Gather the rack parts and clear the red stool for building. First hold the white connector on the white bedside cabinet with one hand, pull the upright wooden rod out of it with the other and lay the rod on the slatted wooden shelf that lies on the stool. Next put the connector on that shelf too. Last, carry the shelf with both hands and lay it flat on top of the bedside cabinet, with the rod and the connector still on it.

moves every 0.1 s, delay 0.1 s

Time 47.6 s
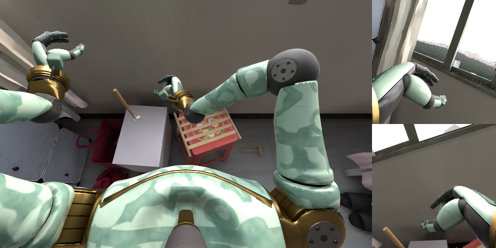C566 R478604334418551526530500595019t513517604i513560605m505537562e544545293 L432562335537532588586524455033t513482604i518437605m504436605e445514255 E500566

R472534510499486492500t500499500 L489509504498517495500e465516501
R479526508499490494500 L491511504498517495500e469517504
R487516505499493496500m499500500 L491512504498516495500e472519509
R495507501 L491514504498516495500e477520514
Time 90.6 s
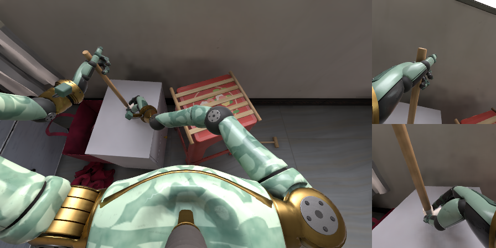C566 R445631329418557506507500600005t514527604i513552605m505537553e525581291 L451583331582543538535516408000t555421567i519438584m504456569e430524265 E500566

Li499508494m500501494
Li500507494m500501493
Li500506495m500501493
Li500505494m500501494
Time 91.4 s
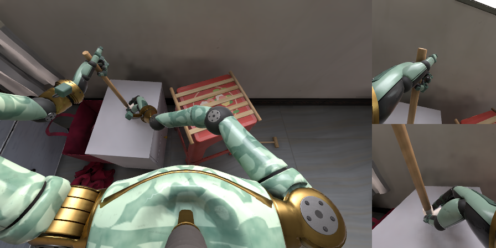C566 R445632329418557506507500600005t514527604i513552605m505537553e525581291 L451583331582543538535516408000t556421568i519453570m504461557e430525265 E500566

Li500502494m500499494
L501499499498500501500i500502494m500499494
L502500498496500502500i500502494
L504500497494500503500i500501495m500499495
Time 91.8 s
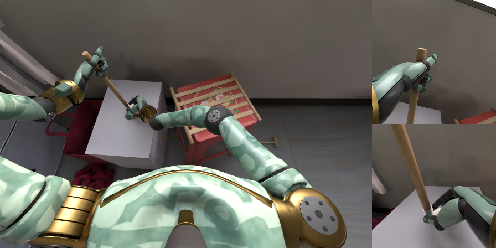C566 R445632329418557506507500600005t514527604i513552605m505537553e525581290 L452583331582543538535515408000t556422568i519455563m504461553e430524265 E500566

L505500497493500503500i500501495m500498495
L505500497492500503500i500500495
L504500497492500503500i500500495m500498495
L503500497492500503500t497497499i501500495
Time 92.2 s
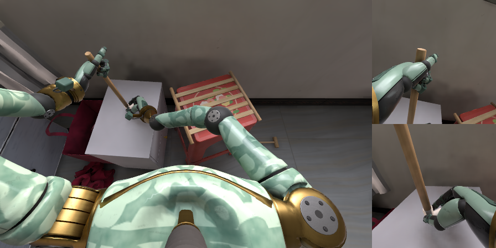C566 R445632329418557506507499600005t514527604i513552605m505537553e525581290 L453584331580549534535508407000t557422568i519456558m504460552e434522264 E500566

L503500498492500502500i501500495
L503500498494499502500
Li500499495m500499494
hold
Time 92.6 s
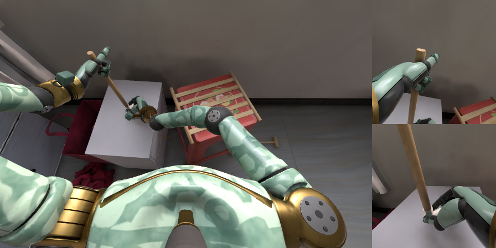C566 R445631329418557506507500600005t514527604i513551605m505537553e525581291 L454584330579553531535502406000t560424568i520457555m504459552e437520264 E500566

hold
Li500499496
Li500499496
hold
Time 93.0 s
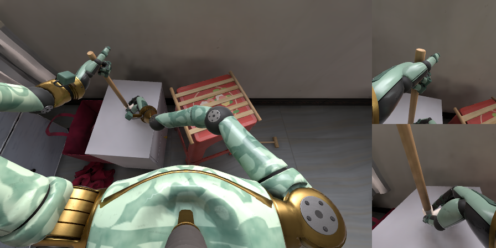C566 R445631329418557506507500600005t514526604i513551604m505537553e525581291 L454584330579553531535503406000t561425569i519458554m504459552e437520264 E500566

Li500499496
Li500499496
hold
Li500499496
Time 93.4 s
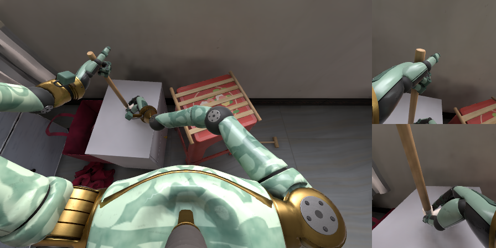C566 R445631329418557506507500600005t515526604i513551604m505537553e525581291 L454584330579553531535503406000t561425569i519458553m504459551e437520264 E500566

L501498497
L501495497497500500500
Rt504539477i508465477 L501492498i501499496
L501491498
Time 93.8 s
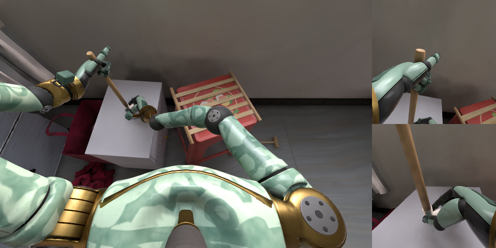C566 R445631329418557506507499600006t515526604i514550604m505537553e525581291 L454583330579553531535502406000t561425569i519459552m504459551e437519263 E500566

L502489498
L501488498i500499496
L501487499e512494496
L501486499e516493498
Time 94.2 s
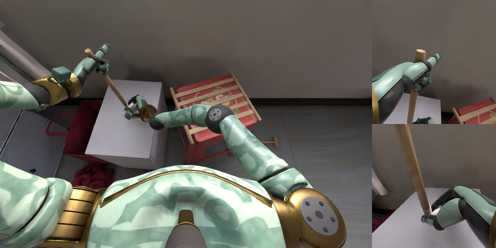C566 R445630329418557507507499600006t518525604i514549604m505537553e526580291 L454581330579553530535501406000t561426569i520459551m504460551e437518262 E500566

L501485498e517493497
L501483498i500498496e517493496
L501482499e518493496
L498475498e519494496
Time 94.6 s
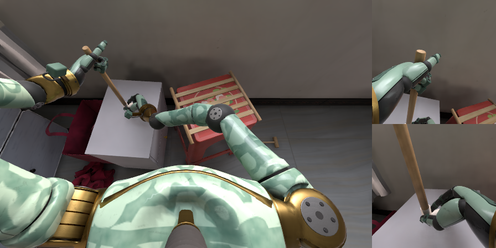C566 R445629330418556507507498600007t519523604i515548603m505537553e526580291 L454578330580552530535500406000t561426570i519459551m504460551e441517262 E500566

L498478498e515495495
Li501498496m500498495
L503503499m500498495
hold
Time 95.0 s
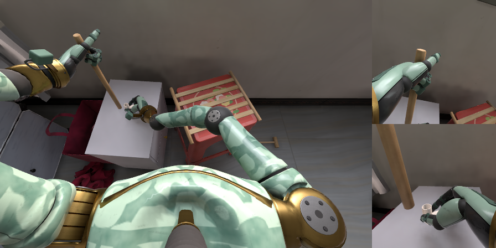C566 R445632329418557506507499600006t519525604i513549604m505537553e525582291 L453572330579553530535500406000t562426569i519460550m504461548e446515259 E500566

hold
hold
R503490499500501500500e504496503
R504482499t500539477i508466477e508492506
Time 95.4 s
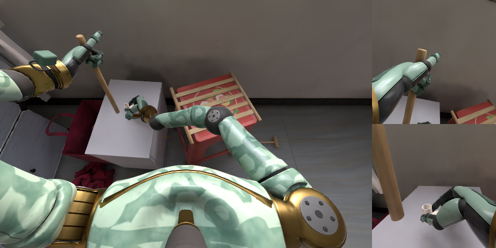C566 R445632329418557506507500600006t519525604i513549604m505537553e525581291 L454573330579554529535500406000t562426568i520461549m504462546e447515260 E500566

R503487499e505494504 Le491503501
R501495499e501499501 Le485504497
R504498500500501500500 Le480504495
R519493501500505500500 L501501498502503501500e475506494
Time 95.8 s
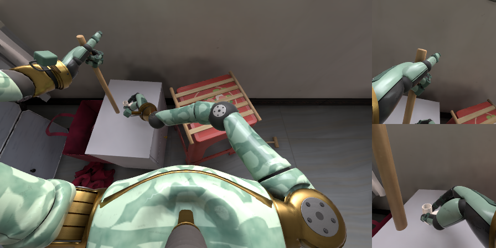C566 R446627329418557507508500600005t519526604i513550604m505537553e528579292 L454573330579554529535500406000t562426568i520461549m504462546e446515259 E500566

R535487501501509500500i508465476 L503501496504507502500
R545488501501512500500 L504502493506511503500e479509501
R550492502501513501500 L507507491508514505500
R551495503500514500500e529491506 L508508490509516505500
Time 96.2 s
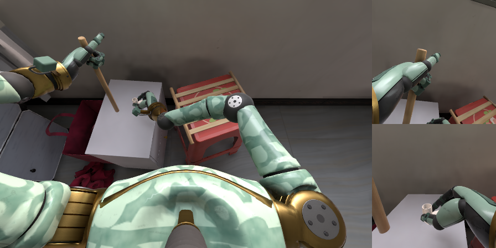C566 R459623330420557517520499598005t519526604i513550604m505537553e538575297 L455574328580555525525506403000t562426568i520461549m504462546e438517257 E500566

R551495502500514500500e529490504 L508506489509516504500
R550495502501514500500 L508504488510516503500
R550495502501514500500 L509504487511515503500
R551495503501514500500 L511504486512515503500
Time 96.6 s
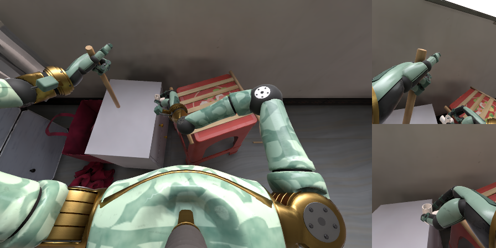C566 R481620332425557533540498592005t519526604i513550604m505537553e551570299 L458576323581557513501521402000t562426568i520461549m504462546e431520258 E500566

R551496503501514499500 L512505486512515503500
R551496502500514499500 L512506485512514504500
R550496502500515500500 L513506484512514503500
R550496503501515500500t499538478i508465475 L515506484513513503500
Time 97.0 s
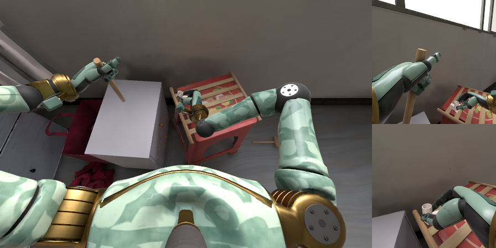C566 R503618334433557548557497582005t519526604i513550604m505537553e564567297 L463579317580559506479538410000t562426568i520461549m504462546e427523259 E500566

R551495503501514500500 L516508484514513503500
R551495503501514500500e529497487 L517509483514513503500
R550496503501515500500e528499485 L518510483514512504500e490510505
R550496503501515499500e527498484 L520511483515511504500
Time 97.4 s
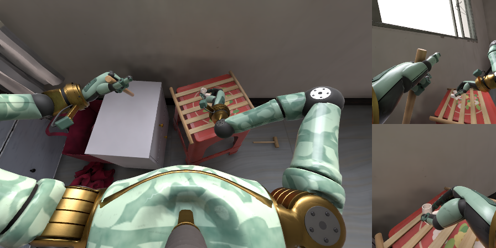C566 R525616336445556562573497568005t519526604i513550604m505537553e577566292 L469583310578562503460554426000t562426568i520461549m504462546e423527261 E500566

R547496503501513499500 L522512483515510504500
R537496502501511500500 L524514483515510505500
R526497501500508500500 L526516484516509506500
R514499500500504500500 L527519484516508507500
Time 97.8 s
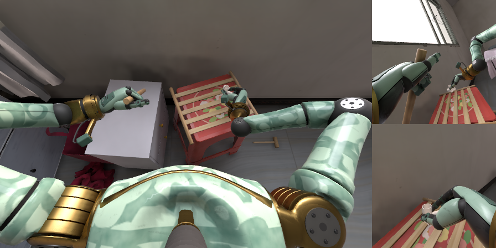C566 R544614338458555572585496553005t519526604i513550604m505537553e587564286 L479588304575566506446565447000t562426568i520461549m504462546e419532264 E500566

L529521485515508508500
L531522486515507510500
L532524487515506511500
L533526488514506512500
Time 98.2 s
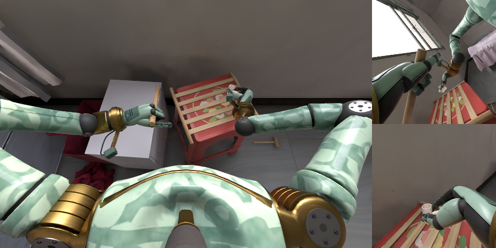C566 R548614338460555573586496550005t519526604i513550604m505537553e589564284 L491597298567572514433568470000t562426568i520461549m504462546e419539271 E500566

L534528489513505513500
L534529490512504514500
L534529492512503515500
Rt499538479i509464474 L533529493511502516500
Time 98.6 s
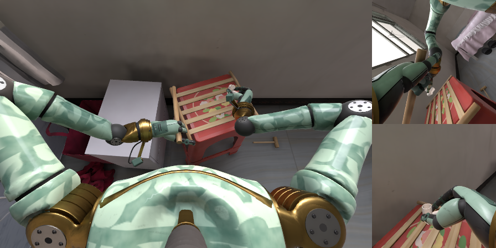C566 R548614338460555573587496550005t519526604i513550604m505537553e589564284 L505610294554580524419558488000t562426568i520461549m504462546e430545286 E500566

L531529494510501516500
L529528496509500517500
L527527497509499518500
L525525499508497518500e555504493
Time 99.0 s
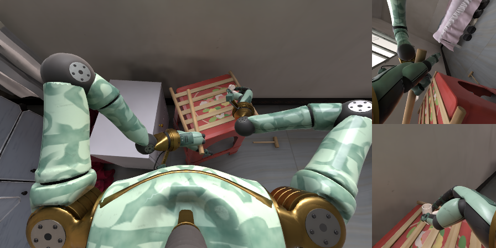C566 R548614338460555573587496550005t519526604i513550604m505537553e589564284 L518622292534587536407538497000t562426568i520461549m504462546e459546294 E500566

L522522500506496517500e541507492
L517516499504497514500e530506492
L512510499503498509500e522503492
L506505499501499504500e512502495
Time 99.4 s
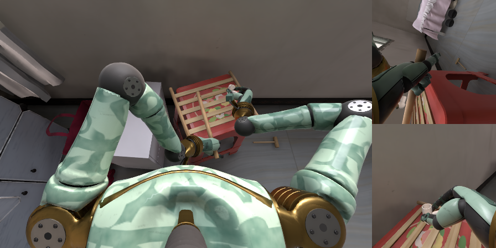C566 R547614338460555573587496550005t519526604i513550604m505537553e588564284 L527632292510589545401514496000t562426568i520461549m504462546e478549291 E500566

Le503501499
hold
L499500500501500500500
hold
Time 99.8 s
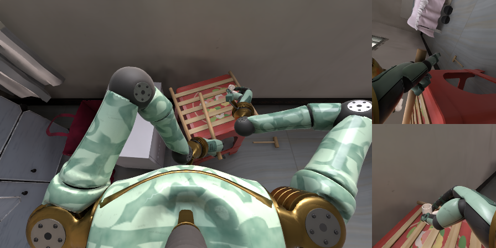C566 R547614338460555573586496550005t519526604i513550604m505537553e588564284 L528634292507589545401510495000t562426568i520461549m504462546e481549290 E500566

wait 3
R499499500
R498499500 L499500499
hold
hold
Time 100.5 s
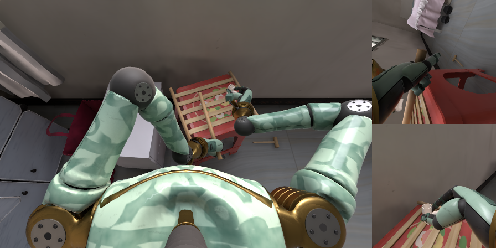C566 R547614338460555573586496550005t519526604i513550604m505537553e588564284 L528634292507589546401510495000t562426568i520461549m504462546e481549290 E500566

Rt498537479i509464473 L499500500
hold
L499503499
L499508499500501500500e497511505
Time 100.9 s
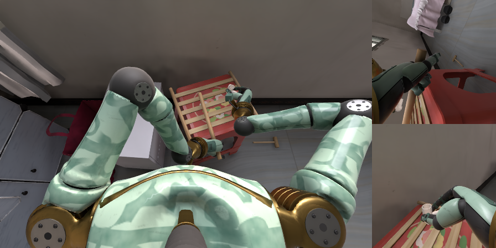C566 R547614338460555573586496550005t519525604i513550604m505537553e588564284 L528634292507589546401510495000t562426568i520461549m504462546e481549290 E500566

L499512499e494516508
L499514500499501500500e493519508
L499512500e491519508
L499509499e493514506
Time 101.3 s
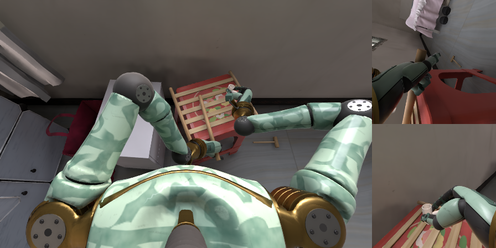C566 R547614338460555573586496550005t519525604i513550604m505537553e588564284 L528639292507589545401510497000t562426568i520461549m504462546e479555292 E500566

L499505499e496509503
hold
hold
hold
Li500498497m500498497
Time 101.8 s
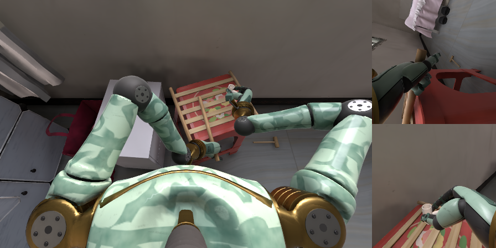C566 R547614338460555573586496550005t519525604i513550604m505537553e588564284 L528641292507589545401510497000t562426568i520461549m504462546e477559294 E500566

Lt498501503i499506503m500500498
Lt502525519i498511526m500506515
Lt489551532i497494550m500491548
Lt461571532i498456553m499457559
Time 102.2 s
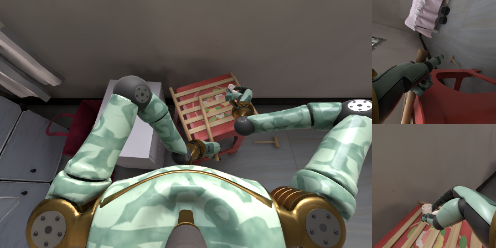C566 R547614338460555573586496550005t519525604i513550604m505537553e588564284 L528641292507589545401510496000t565437578i519472562m504468551e477559294 E500566

Lt455562519i500440532m499443545
Lm499457517
Lt483517499i501478497
Lt492509498m500490499
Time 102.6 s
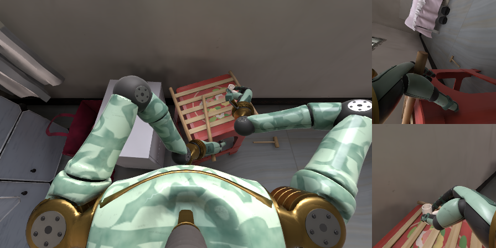C566 R547614338460555573586496550005t519525604i513550604m505537553e588564284 L528641292507589545401510496075t522504605i518415606m503418606e477559294 E500566

Lt495505499i500497499
Lt496504499
L499499499t495503499
L499492496t494502499e496496501
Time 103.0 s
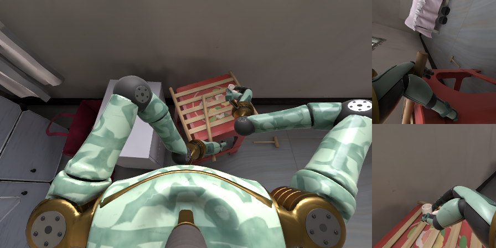C566 R547614338460555573586496550005t519525604i513550604m505537553e588564284 L528641292507589545401510496080t517510604i518411604m503411605e477559294 E500566

L498483492t493502499e491493502
L498479489499499498500t497500500e486493504
L498480489497497496500e483498505
L498485491496495493500t502499500
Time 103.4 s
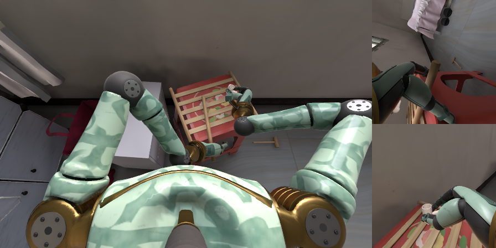C566 R547614338460555573586496550005t519525604i513550604m505537553e588564284 L527634288508589544401512495080t511511603i518411604m503410605e474557295 E500566

L498491494495494490500
Rt498537480i509463472 L498495496493493488500t501500500
L498497496492492487500
L498497496492491486500
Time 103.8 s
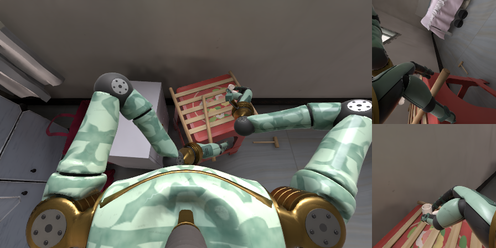C566 R547614338460555573586496550006t519525604i513550604m505537553e588564284 L527630286518591537405526484080t513511603i518411604m503410605e467560297 E500566

L498497496493491486500
L498498497493491486500
L498498497492491486500e481525500
L498498496492492486500
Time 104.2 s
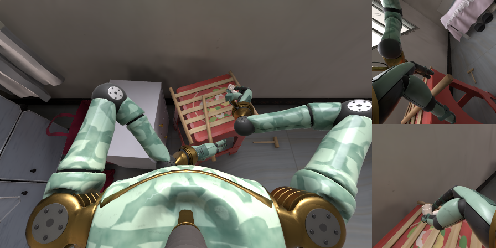C566 R547614338460555573586496550006t518525604i513550604m505537553e588564284 L527629284533590530415542467080t512511603i518411604m503410605e460570298 E500566

L498498496493492486500
L498498497493491486500
L498498496492491486500
L498499496492491486500
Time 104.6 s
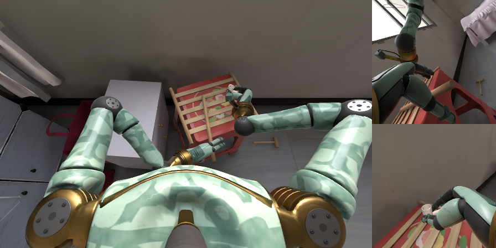C566 R547614338460555573586496550006t517525604i513550604m505537553e588564284 L527627283548584525431554451080t512511603i518411604m503410605e454580297 E500566

L498499496492491486500
Rt502537480 L499498496493492486500
L499498496493492486500
L498499496492491486500
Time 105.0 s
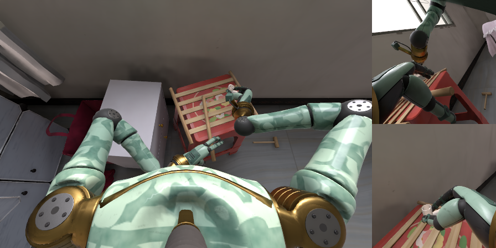C566 R547614338460555573586496550006t516525604i513550604m505537553e588564284 L527626281562575523451560437080t512511603i518411604m503410605e450590293 E500566

L498499496492491486500
L499499496492491486500
L499499496492492486500
L498499496493492486500
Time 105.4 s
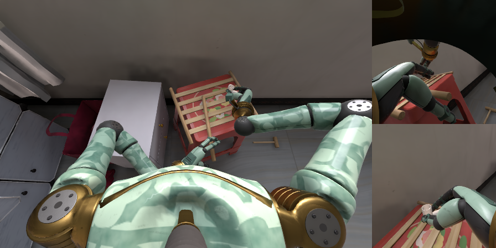C566 R547614338460555573586496550006t517525604i513549604m505537553e588564284 L527625280573564523473559424080t512511603i518411604m503410605e449598288 E500566

L498498496493491486500
L499498496492491486500
L499499495492491486500
L499500496493492487500e501516485
